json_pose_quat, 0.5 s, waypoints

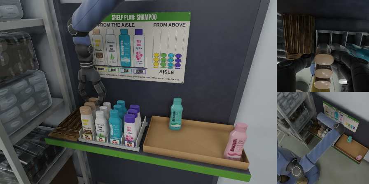R 736 6 185, 0 -1 -100, -1 -100 1, 41, tips 0 -31 176, 15 32 178, -15 31 177. Base. Camera 59 -416 605, 87 23 -45, 24 -97 -2
{"arm": {"position": [0.736, 0.006, 0.185], "rotation": [0.003, 1.000, -0.005, -0.001], "gripper": 0.041, "thumb": [0.000, -0.031, 0.176], "index": [0.015, 0.032, 0.178], "middle": [-0.015, 0.031, 0.177]}, "base": [0.000, 0.000, 0.000]}

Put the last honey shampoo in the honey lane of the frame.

{"arm": {"position": [0.735, 0.006, 0.186], "gripper": 0.049, "thumb": [0.000, -0.036, 0.176], "index": [0.015, 0.037, 0.178], "middle": [-0.015, 0.036, 0.178]}}
